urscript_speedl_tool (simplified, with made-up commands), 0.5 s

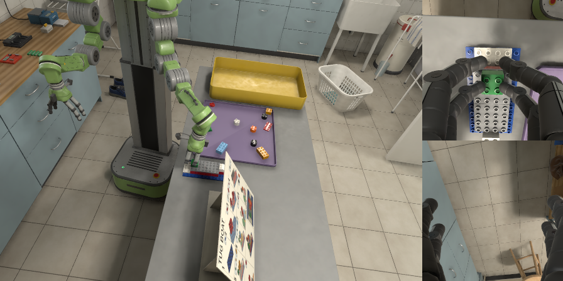R -608 937 1047, 0 100 0, 97 0 -24, 126, tips 18 -74 147, 18 74 147, -18 74 147, -18 -74 147. L -10 973 831, -17 99 1, 9 0 100, 13, tips 18 15 147, 18 -14 147, -18 -17 147, -18 17 147. Base. Camera 1044, 6 71 70, 100 -8 0

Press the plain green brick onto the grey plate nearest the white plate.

right: speedl(in_tool([0.001, -0.003, 0.000, 0.00, 0.00, 0.00]), a=5)
right: rq_move(0)
right: set_thumb([0.000, 0.000, 0.000])
right: set_index([0.000, 0.000, 0.000])
right: set_middle([0.000, 0.000, 0.000])
right: set_ring([0.000, 0.000, 0.000])
left: speedl(in_tool([-0.003, 0.001, 0.027, 0.00, 0.00, 0.00]), a=5)
left: rq_move(228)
left: set_thumb([0.000, 0.000, 0.000])
left: set_index([0.000, 0.000, 0.000])
left: set_middle([0.000, 0.002, -0.002])
left: set_ring([0.000, -0.004, -0.002])
set_base([0.000, 0.000, 0.000])
